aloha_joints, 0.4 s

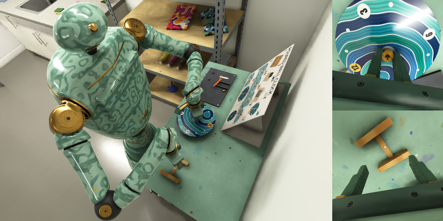R joints 50 38 -61 123 111 -135 62, 354 -156 99, -1 -1 -100, -87 50 1, 80. L joints 54 28 -71 113 100 -125 159, 372 95 64, 1 0 -100, -64 77 0, 21. Torso joints 395. Base. Camera 571 -381 903, -35 46 -82, 91 38 -18
[0.943, 0.493, -1.237, 1.969, 1.748, -2.190, 2.779, 0.19, 0.873, 0.663, -1.064, 2.146, 1.945, -2.365, 1.089, 0.73, 0.395, 0.000, 0.000, 0.000]

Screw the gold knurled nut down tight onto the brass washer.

[0.905, 0.484, -1.195, 1.968, 1.751, -2.234, 2.141, 0.00, 0.874, 0.662, -1.065, 2.146, 1.946, -2.366, 1.091, 0.73, 0.395, 0.000, 0.000, 0.000]
